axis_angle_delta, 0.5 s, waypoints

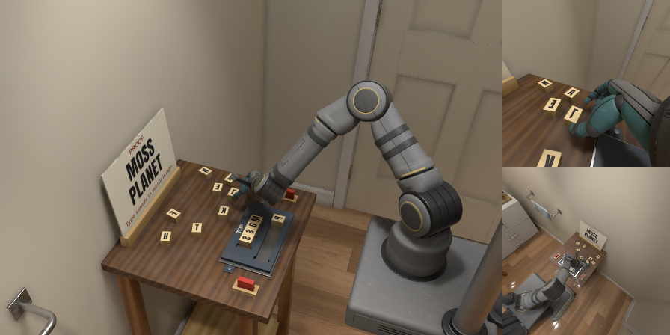R 543 -116 41, 63 -2 -78, -3 -100 0, 30, tips 12 9 104, 12 68 105, 5 36 62. Base. Camera 158 845 1021, 26 -71 -66, -94 -35 1

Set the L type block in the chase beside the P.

position: 1.4 -0.2 -1.9; rotation: 0.04 0.41 -0.91 0.1; gripper: 1.7; thumb: 0.0 0.8 0.0; index: 0.0 -1.0 0.0; middle: 0.0 0.0 0.0
base: 0.0 0.0 0.0
